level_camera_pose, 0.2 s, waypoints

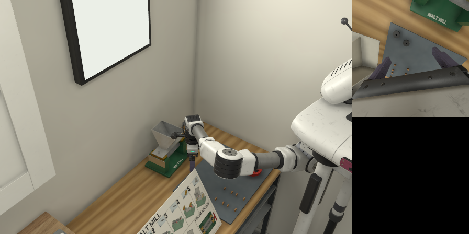R 85 1276 1300, 1 100 0, 0 0 100, 110. Base. Camera 1432, 1 62 79, 100 -1 0
R521819575501600500500500600110 B500500500

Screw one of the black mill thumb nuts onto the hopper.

R522831572501600500487500599110
